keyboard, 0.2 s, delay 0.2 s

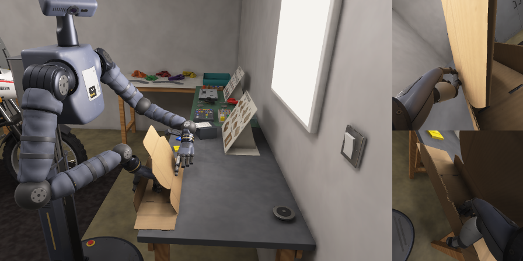R -198 667 988, -5 100 -5, 83 7 56, 69, tips 15 4 124, 21 86 125, 4 90 125, -12 89 122, -28 91 108. L -56 643 1110, -3 95 -31, 9 31 95, 0, tips 33 -78 95, 28 -109 121, 6 -40 64, -10 -37 59, -21 -37 55. Base. Camera 1487, 1 37 93, 100 -2 0

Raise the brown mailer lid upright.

R> z5 L> a1 r8 w14
